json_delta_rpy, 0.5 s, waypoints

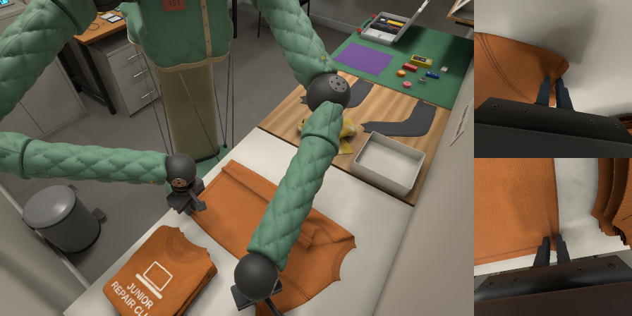R 603 -179 814, 0 0 -100, 51 -86 0, 13. L 918 -89 814, 0 7 -100, 0 -100 -7, 13. Base. Camera 1057 -200 1586, -60 24 -77, 37 93 0

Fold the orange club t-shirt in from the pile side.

{"right": {"position": {"x": -3.7, "y": 5.6, "z": -2.5}, "rotation": {"roll": 0.1, "pitch": 0.2, "yaw": 0.0}, "grip": 0.04}, "left": {"position": {"x": 0.4, "y": 6.7, "z": -0.6}, "rotation": {"roll": 0.0, "pitch": -0.2, "yaw": -0.1}, "grip": 0.03}, "base": {"forward": 0.1, "left": 0.0, "turn_left": 0.0}}
